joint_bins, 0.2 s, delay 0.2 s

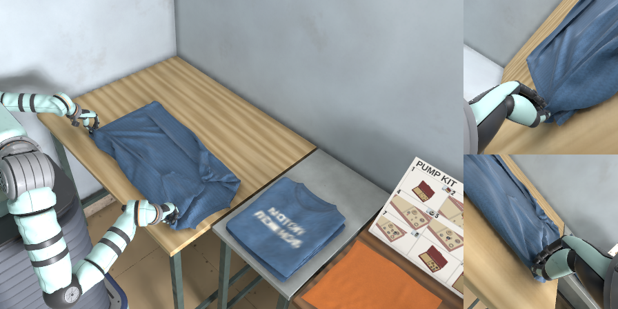R joints -14 32 -8 120 32 -62 35, 361 -303 28, 14 0 -99, 99 6 14, 0, tips 14 35 104, 18 46 105, 4 44 104. L joints 11 49 -34 112 36 -76 77, 417 278 26, 0 0 -100, -99 -11 0, 2, tips 15 -34 103, 18 -49 105, 4 -48 105. Torso joints 320. Base. Camera -125 -1027 1174, 52 49 -69, 72 -70 5

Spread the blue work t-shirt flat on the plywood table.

128 128 128 128 128 128 128 0 128 128 128 128 128 128 128 128 128 128 128 128 128 128 128 128 0 128 128 128 128 128 128 128 128 128 128 128 128 128
